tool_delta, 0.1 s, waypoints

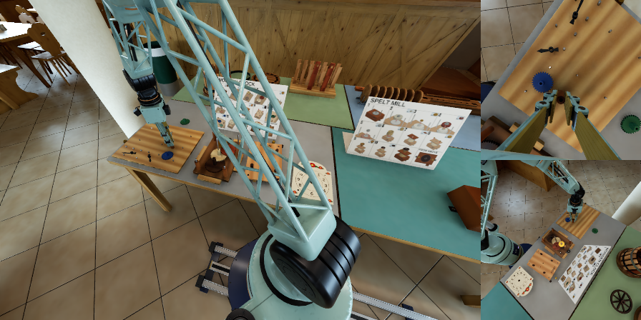R -390 616 646, 0 100 0, -24 0 97, 19. Base. Head -30 50. Camera 671, 0 77 64, 100 0 0

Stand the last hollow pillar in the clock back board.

R497499482500500501491 B500500500 E499500
